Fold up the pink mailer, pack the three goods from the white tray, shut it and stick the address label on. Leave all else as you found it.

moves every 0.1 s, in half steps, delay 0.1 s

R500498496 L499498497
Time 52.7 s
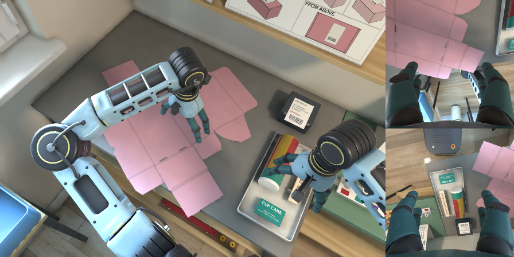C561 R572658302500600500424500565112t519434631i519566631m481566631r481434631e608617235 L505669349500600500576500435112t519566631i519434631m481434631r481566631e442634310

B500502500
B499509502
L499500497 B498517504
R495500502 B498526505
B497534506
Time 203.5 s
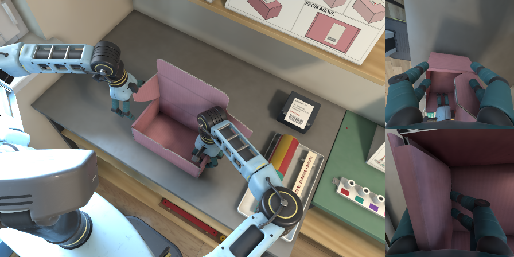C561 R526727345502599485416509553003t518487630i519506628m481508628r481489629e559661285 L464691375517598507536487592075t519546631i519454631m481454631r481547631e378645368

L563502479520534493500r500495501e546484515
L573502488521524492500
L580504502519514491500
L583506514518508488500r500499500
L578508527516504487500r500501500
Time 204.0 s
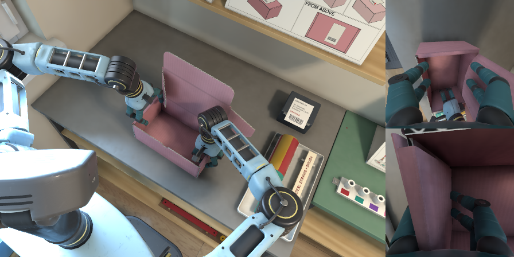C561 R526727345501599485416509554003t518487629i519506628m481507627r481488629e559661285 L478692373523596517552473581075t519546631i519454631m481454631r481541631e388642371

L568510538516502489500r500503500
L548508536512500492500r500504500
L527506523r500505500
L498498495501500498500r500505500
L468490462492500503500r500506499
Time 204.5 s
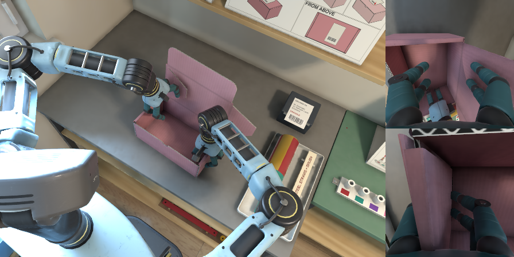C561 R526727345501599485416509554003t518488629i519507628m481507627r481488629e559661285 L489694380528593525551464578075t519546631i519454631m481454631r481542632e397642373

L446486439489500506500r500506499e465492491
L431486427485498509500r500505499e455490489
L427482427487500510500
L426476429487500510500
L441476446490500509500
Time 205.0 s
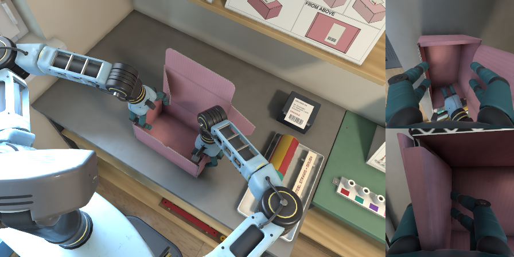C561 R525727345501599485416510554003t518488629i519507628m481507627r481488629e559661286 L478691368525595518552471580075t519546631i519454631m481454631r481548631e390641372

L462484466
Lr500498500
L494498493497500503500
hold
hold
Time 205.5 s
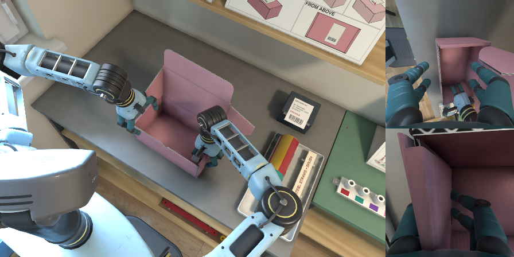C561 R526727345502599485416510553003t518488629i519507628m481507627r481488629e559661286 L472688362522597514553476581075t519546631i519454631m481454631r481547631e385640370

hold
hold
Rt500513494i500480488m500482489r500523487 L471494492503498508500t500494500i500507500m500508500r500492501
Rt500504498i500494497m500494497r500507497 L442488488504496515500t500489500i500512500m500513500r500487501
R501496498503500503500t500499500i500501500m500501500r500499500 L418490493505496518500t500489500i500512500m500513500r500487500
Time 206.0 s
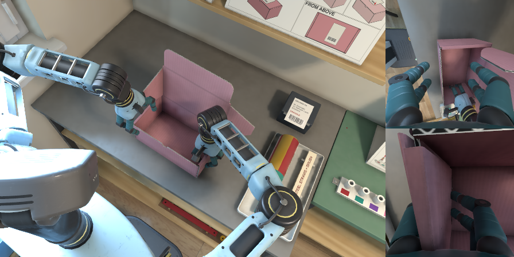C561 R526727345502599485416510553003t518487629i519507628m481507627r481488629e559661286 L469688362519597515553477582069t519543631i519457631m481457631r481543631e385640370

R503492497t500497500i500503500m500503500r500497500 L409494504502496516500t500489500i500512500m500512500r500488500
R505490498504502506500t500495500i500506500m500506501r500496500 L407504523499498513500t500488500i500512500m500512500r500488500
R507488499506502507500t500480501i500524502m500522503r500481501 L407510538495500511500t500494500i500505500m500505500r500495500
R504492500505502509500t500468501i500537501m500534503r500467500 L406516547492500509500t500492498i500512498m500512498r500488498
R500494500505500509500t500465501i500542501m500542502r500461500 L410516548492500508500t500495500i500505500m500504500r500495500
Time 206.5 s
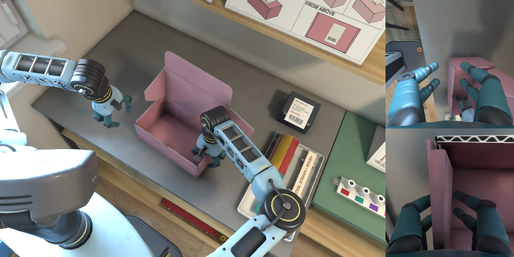C561 R526726345498599487416506554031t518474631i519521630m481519630r481476631e560661284 L451688365511598515554482582038t519527631i519472631m481473631r481528631e372644364

R496496500503500508500t500471500i500534500m500534501r500467499 L435512535t500492498i500511497m500510497r500489497
R496498500504500506500i500522500m500525500r500480500 Lt500485495i500521492m500521492r500479492
R498508499t500490500i500512500r500490500 L487502505t500501501i500499501m500499501r500501501
R501520498503500503500t500496500 Lt500505502
R501528498
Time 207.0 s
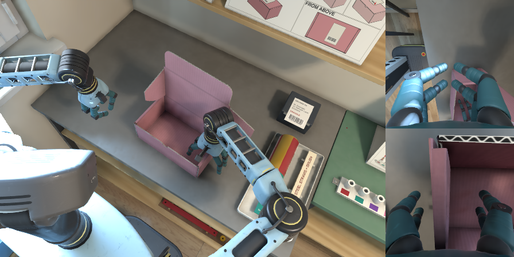C561 R526726345494599489416501554108t518438631i519562631m481562632r481437631e561661282 L441690371508599512554486583015t519517630i519486628m481486628r481514628e361650357

R499530497
R500526496
R502516496 L503500499499500502500i500499500r500501500
R504490495
R504462495 L503498499
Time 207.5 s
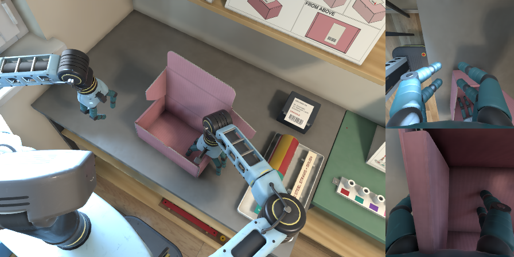C561 R525729345494599490416500554110t518437631i519563631m481563631r481437631e561663282 L440690371508599512554486583028t519522631i519478631m481478631r481522631e362650357

R504428495
R505398493
R503382493
R508378491
R533396473501500498500
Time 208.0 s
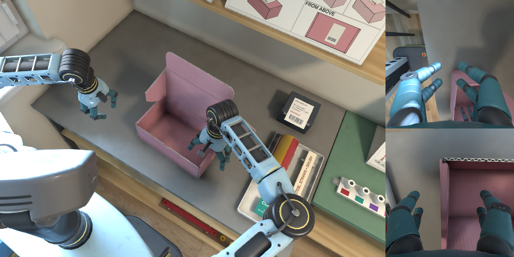C561 R526712345493599490416500554110t518437631i519563631m481563631r481437631e563657281 L441690371508599511554486583028t519522631i519477631m481478631r481522631e362650358

R559420454503502497500
R585442434507500494500
R599458421509500495500
R603474412507498494500
R601490407504498495500
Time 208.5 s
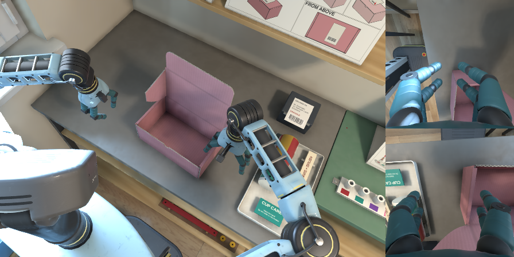C561 R541698335496600495416499555110t518437631i519563631m481563631r481437631e569650268 L441690371508599511554486583028t519522631i519477631m481478631r481522631e362650358

R599502401504498495500
R597510400503496497500
R596512398502496496500
R596512398502496496500
R597512396502496496500
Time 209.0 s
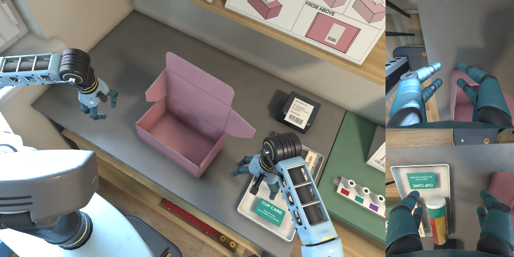C561 R561699315498600499415499552110t518437631i519563631m481563631r481437631e575652243 L441690371508599511554486583028t519522631i519477631m481478631r481522631e362650358

R590512402502496496500
R566510428
hold
R513502484 L498500499
hold
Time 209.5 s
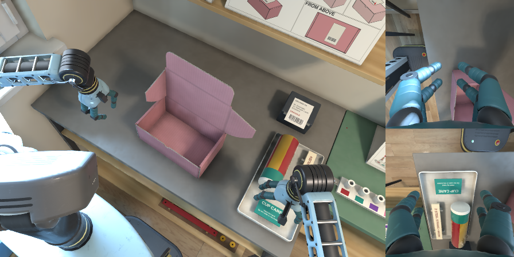C561 R576701301499600500414499551110t518437631i519563631m481563631r481437631e573654225 L441690371507599512554486583028t519522631i519477631m481478631r481522631e362650358

hold
hold
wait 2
R497500501 L497500501
hold
hold
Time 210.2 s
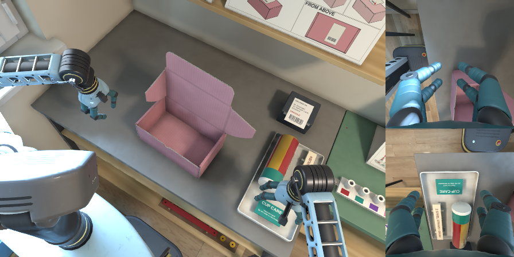C561 R576701300500600500414500551110t518437631i519563631m481563631r481437631e573654225 L441690371507599511554486583028t519522631i519477631m481478631r481522631e362650358

hold
hold
R501532498
R503566499
R503590499
R503592499
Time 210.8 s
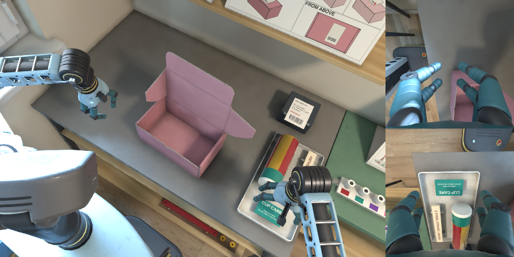C561 R576705301500600499414500551110t518437631i519563631m481563631r481437631e573655225 L440690371507599511554486583028t519522631i519477631m481478631r481522631e362650358

R501582498e502510501
R501570498e501506503
R499562497
R499554497
R499538497
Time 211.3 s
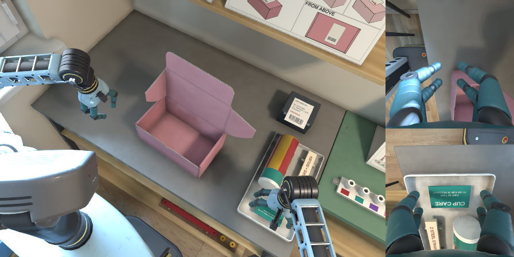C561 R577722301500600499414500551110t518437631i519563631m481563631r481437631e573658225 L441690371507599511554486583028t519522631i519477631m481478631r481522631e362650358

hold
hold
Rt500505500i500495500m500496500r500504500
hold
Rt500504500r500504500
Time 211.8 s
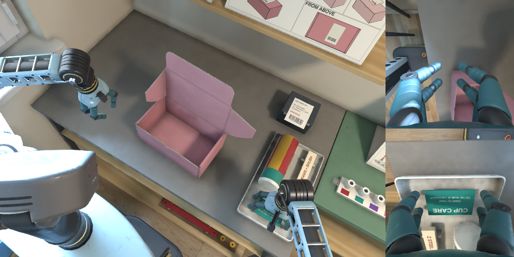C561 R577727301500600500414500551108t518438631i519562631m481562632r481438631e573659225 L441690371507599511554486583028t519522631i519477631m481478631r481522631e362650358

Rt500504500i500496500m500496500r500504500
Rt500504500i500496500r500504500
Rt500504500i500496500m500496500r500504500
Rt500504500i500496500r500504500
Rt500504500i500496500m500497500r500504500
Rt500504500i500496500m500497500
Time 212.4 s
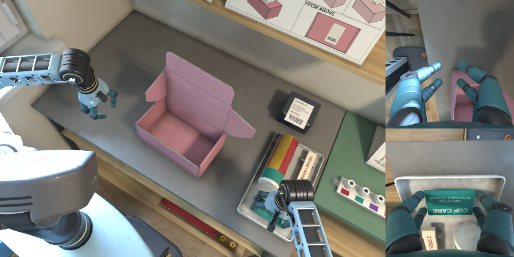C561 R577727301500600500414500551090t518447631i519554631m481555632r481446632e573659225 L441690371507599511554486583028t519522631i519477631m481478631r481522631e362650358

Rt500504500i500496500r500503500
Rt500499500i500501500m500497500r500504500
Rm500501500
Rt500501500i500499500r500499500
Rt500505501i500493501m500495501r500505501
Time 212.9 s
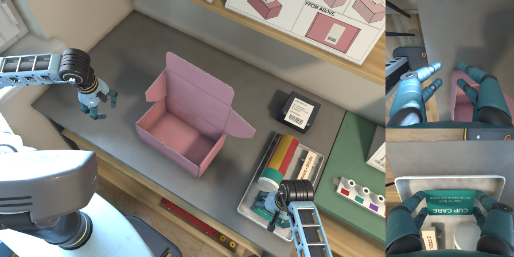C561 R577727301500600500414500551090t518448631i519554631m481554632r481449631e573659225 L441690371507599511554486583028t519522631i519477631m481478631r481522631e362650358

Rt500509500i500487501m500488501r500511501
Rt500510501i500484501m500485501r500515501
R498498499
R498490499
R498478499t500509500
R499460497
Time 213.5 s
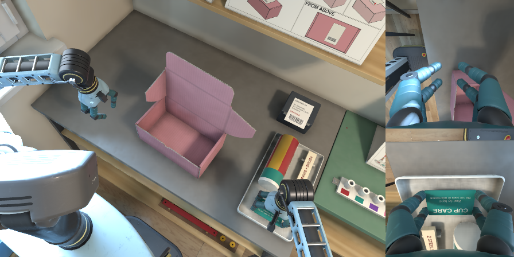C561 R577726301500600500414500551085t518450631i519552631m481552632r481450632e573659225 L441690371507599511554486583028t519522631i519477631m481478631r481522631e362650358

R499444497
R501430498
R498424499500498500500
R500442500
R498468499
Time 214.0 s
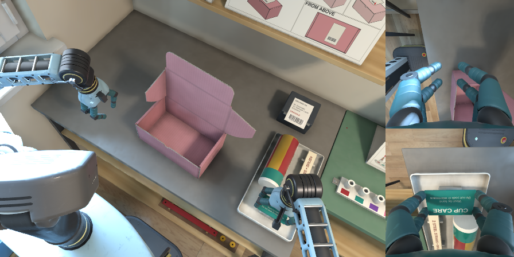C561 R577714301500600500414500550085t518450631i519552631m481552632r481450632e573657224 L441690371507599511554486583028t519522631i519477631m481478631r481522631e362650358

hold
R498496499
hold
hold
R473468517500510500500
R447440538500516500500
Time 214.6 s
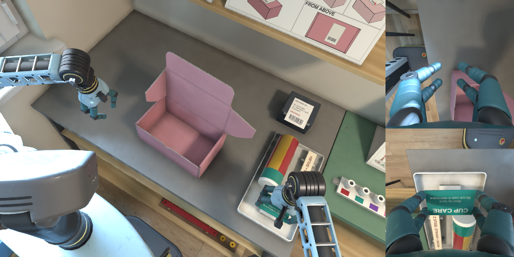C561 R577711301500600500413500550085t518450631i519552631m481552632r481450632e573656224 L441690371507599511554486583028t519522631i519477631m481478631r481522631e362650358

R422436564500516500500
R412454582e513478591
R408470593e509482611
R408478597e502482616
R407482599
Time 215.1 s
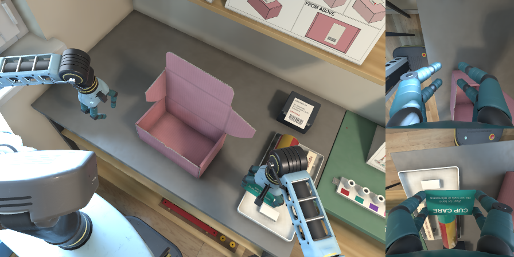C561 R562702313500600499418501557085t518450631i519552631m481552632r481450632e575653238 L441690371507599512554486583028t519522631i519477631m481478631r481522631e362650358

R407484599
R408490602
R409494605
R409498605
R407500604
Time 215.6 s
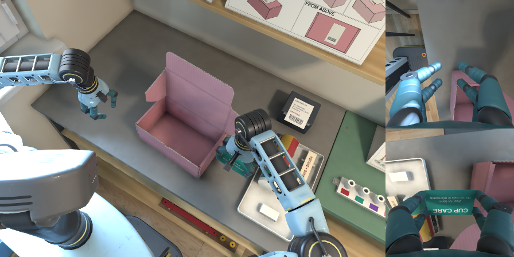C561 R544699334500600499418501557085t518450631i519552631m481552632r481450632e571650264 L440690371507599512554486583028t519522631i519477631m481478631r481522631e362650358

R403502598
R398504591
R393506587
R393510582
R400532575
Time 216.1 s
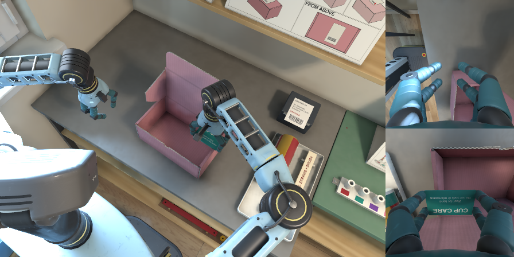C561 R523699355500600498418501557085t518450631i519552631m481552632r481450632e558650287 L440690371507599512554486583028t519522631i519477631m481478631r481522631e362650358

R411560564
R437590545
R462612527
R484614511
R495606502
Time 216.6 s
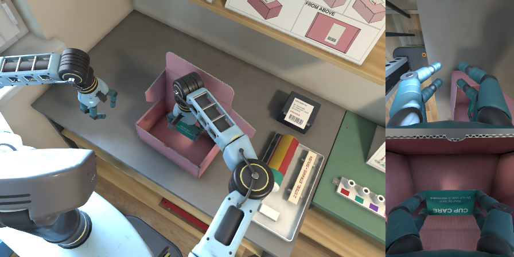C561 R506712367500600498418501557085t518450631i519552631m481552632r481450632e543656300 L440690371507599511554486583028t519522631i519477631m481478631r481522631e362650358

R499584497
R501562498
R501536498
hold
R502506496
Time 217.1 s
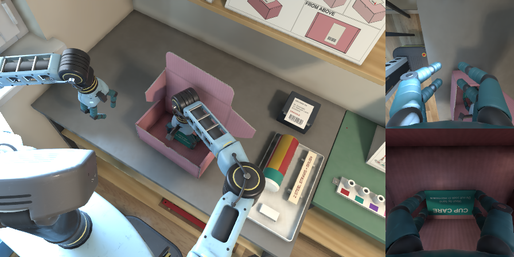C561 R505729368500600499418500557085t518450631i519552631m481552632r481450632e541663301 L440690371507599511554486583028t519522631i519477631m481478631r481522631e362650358

hold
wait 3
L502498496
R502498496
hold
L502498496
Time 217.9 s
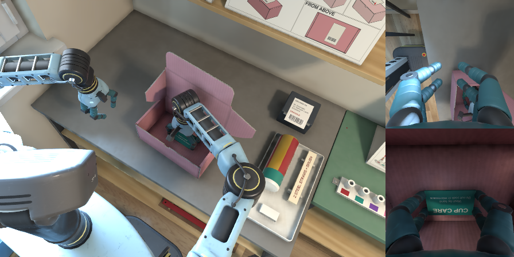C561 R505730368500600500418500557085t518450631i519552631m481552632r481450632e541664301 L440690371507599511554486583028t519522631i519477631m481478631r481522631e362650358

hold
R501498498
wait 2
Rt500505501i500493501m500494501r500506501
Rt500499500i500499500m500499500r500499500
Rt500498500i500502500m500502500r500498500
Rt500496500i500504500m500504500r500496500
Rt500491500i500508500m500508500r500492500
hold
Rt500496500i500503500m500503500
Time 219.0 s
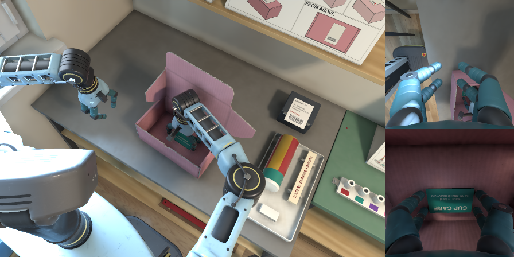C561 R506730368500600500418500557095t518445631i519556631m481556632r481446632e541664301 L441690371507599511554486583028t519522631i519477631m481478631r481522631e362650358

Rr500499499
R502484496
R502456496m500499499
R501424498
R499400497r500499500
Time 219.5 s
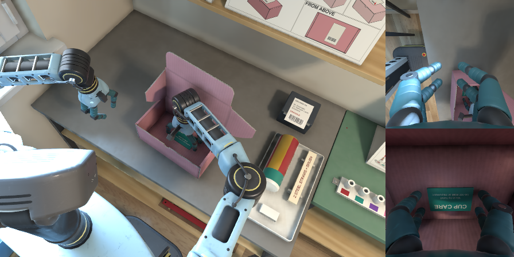C561 R506727368500600500418500557102t518441631i519559631m481559632r481442631e542663300 L441690371507599511554486583028t519522631i519477631m481478631r481522631e362650358

R505386493
R514380488
R532392470t500512500i500488500m500488500r500512500
R555414448m500487500
R575442423t500511500i500489500m500487500r500512500
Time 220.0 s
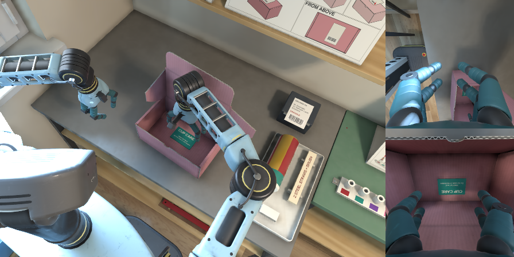C561 R508705366500600500418500557098t518443631i519557631m481557631r481443631e545652299 L441690371508599511554486583028t519522631i519477631m481478631r481522631e362650358

R586466406t500511500i500489500m500488500r500512500
R590480397t500512500i500489500m500487500r500512500e586490402
R592488394t500512500i500489500m500488500r500512500
R594492394t500505500i500490500m500495500r500505500
R595494395t500505500i500496500m500495500r500505500
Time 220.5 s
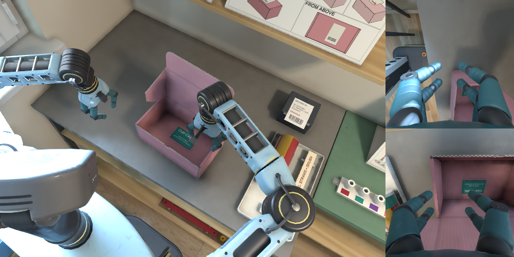C561 R525697349500600501418499557061t518463631i519540631m481537631r481461631e562649282 L441690371508599511554486583028t519522631i519477631m481478631r481522631e362650358

R601496402i500495500r500504500
R608498412t500504499i500496499m500494499r500506499
R615500419t500501500i500497500m500499500r500502500
R618500423i500499500r500501500
R622502430
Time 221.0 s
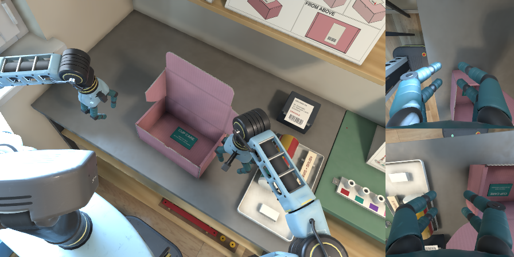C561 R546696330500600501418499557048t518469631i519532631m481531631r481468631e573650259 L441690371508599511554486583028t519522631i519477631m481478631r481522631e362650358

R623504442498498499500
R629506460
R633508479498494499500
R638510494499492497500
R639512501499492497500
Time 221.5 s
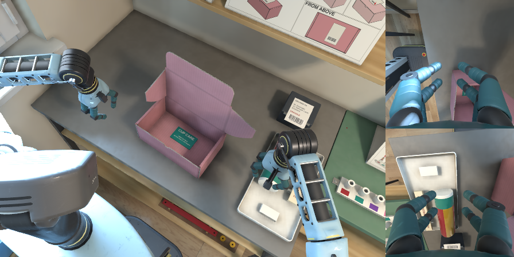C561 R572697320499600500417499556048t518468631i519532631m481532631r481468631e575652245 L441690371507599511554486583028t519522631i519477631m481478631r481522631e362650358

R638512503501492498500e498496525
R638512503501492498500
R616508500502494496500
R572504499
hold
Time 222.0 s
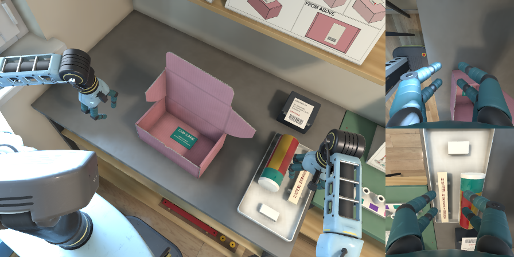C561 R599699322498600500414498551048t518468631i519532631m481532631r481468631e574652250 L441690371507599512554486583028t519522631i519477631m481478631r481522631e362650358

hold
hold
hold
hold
hold
R498500499
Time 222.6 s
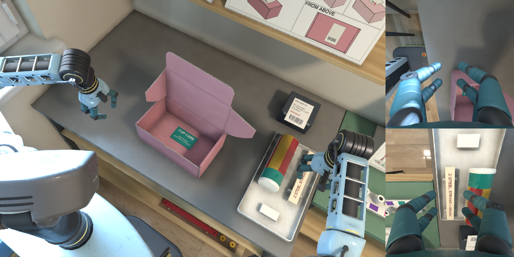C561 R604700322500600500414500550048t518468631i519532631m481532631r481468631e574652251 L441690371507599511554486583028t519522631i519477631m481478631r481522631e362650358

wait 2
R510530517
R520560535
R528584547
R530592548
R520584535
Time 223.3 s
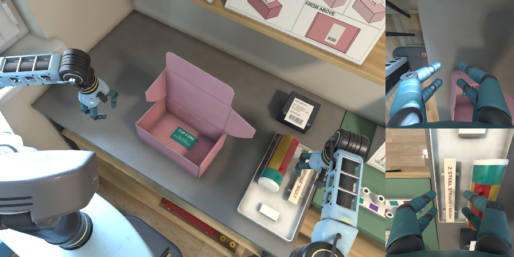C561 R607709327499600500414499550048t518468631i519532631m481532631r481468631e573655257 L441690371507599512554486583028t519522631i519477631m481478631r481522631e362650358

R510574517
R502566505
R501560498
R499542497
R498522499
